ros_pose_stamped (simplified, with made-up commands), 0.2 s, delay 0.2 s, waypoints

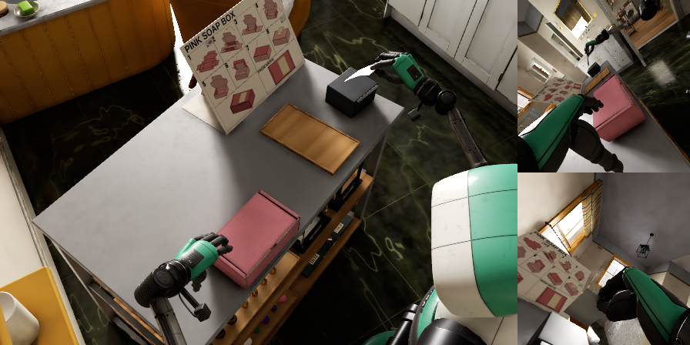R 571 -600 917, 85 -12 -50, 50 -7 86, 0, tips 15 42 124, 21 52 125, 4 52 125, -12 50 120, -28 49 109. L 574 140 841, 8 -26 -96, 1 97 -26, 96, tips 15 13 123, 21 -106 124, 4 -106 126, -12 -106 121, -28 -104 102. Base. Camera 172 475 1904, 36 -47 -81, -80 -60 -1
right_pose: {position: {x: 0.5708, y: -0.5999, z: 0.9170}, orientation: {x: 0.655, y: 0.569, z: 0.325, w: 0.377}}
right_gripper: {position: 0.0000}
right_thumb: {thumb_x: 0.0153, thumb_y: 0.0421, thumb_z: 0.1235}
right_index: {index_x: 0.0212, index_y: 0.0521, index_z: 0.1254}
right_middle: {middle_x: 0.0044, middle_y: 0.0523, middle_z: 0.1253}
right_ring: {ring_x: -0.0124, ring_y: 0.0501, ring_z: 0.1205}
right_little: {little_x: -0.0279, little_y: 0.0494, little_z: 0.1093}
left_pose: {position: {x: 0.5744, y: 0.1395, z: 0.8409}, orientation: {x: 0.000, y: 0.990, z: -0.132, w: 0.040}}
left_gripper: {position: 0.0960}
left_thumb: {thumb_x: 0.0146, thumb_y: 0.0125, thumb_z: 0.1228}
left_index: {index_x: 0.0214, index_y: -0.1061, index_z: 0.1239}
left_middle: {middle_x: 0.0042, middle_y: -0.1060, middle_z: 0.1257}
left_ring: {ring_x: -0.0125, ring_y: -0.1063, ring_z: 0.1212}
left_little: {little_x: -0.0279, little_y: -0.1043, little_z: 0.1022}
base: {forward: 0.0000, left: 0.0000, turn_left: 0.000}

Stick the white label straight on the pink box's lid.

right_pose: {position: {x: 0.5720, y: -0.5999, z: 0.9270}, orientation: {x: 0.659, y: 0.573, z: 0.318, w: 0.369}}
right_thumb: {thumb_x: 0.0170, thumb_y: 0.0586, thumb_z: 0.1161}
right_index: {index_x: 0.0201, index_y: 0.0415, index_z: 0.1208}
right_middle: {middle_x: 0.0047, middle_y: 0.0466, middle_z: 0.1224}
right_ring: {ring_x: -0.0124, ring_y: 0.0499, ring_z: 0.1204}
right_little: {little_x: -0.0279, little_y: 0.0493, little_z: 0.1093}
left_pose: {position: {x: 0.5751, y: 0.1395, z: 0.8404}, orientation: {x: 0.000, y: 0.990, z: -0.133, w: 0.038}}
left_thumb: {thumb_x: 0.0147, thumb_y: 0.0126, thumb_z: 0.1227}
left_middle: {middle_x: 0.0046, middle_y: -0.1068, middle_z: 0.1249}
left_ring: {ring_x: -0.0124, ring_y: -0.1065, ring_z: 0.1212}
left_little: {little_x: -0.0276, little_y: -0.1037, little_z: 0.1026}
